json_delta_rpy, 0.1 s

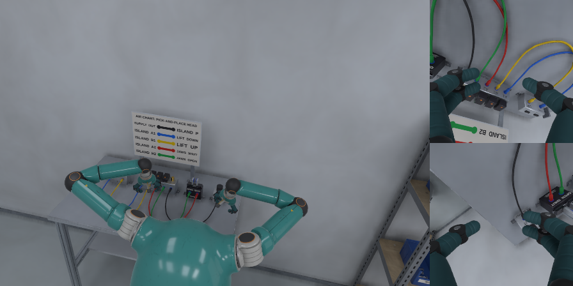R 415 -87 172, 39 17 -91, 42 84 34, 60, tips 0 -39 137, 12 38 139, -12 38 138. L 414 324 173, 33 9 -94, -46 89 -8, 59, tips 0 39 137, 12 -38 139, -12 -38 139. Base. Camera -762 -201 1258, 84 14 -52, 21 -98 8

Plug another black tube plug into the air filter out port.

{"done": true}
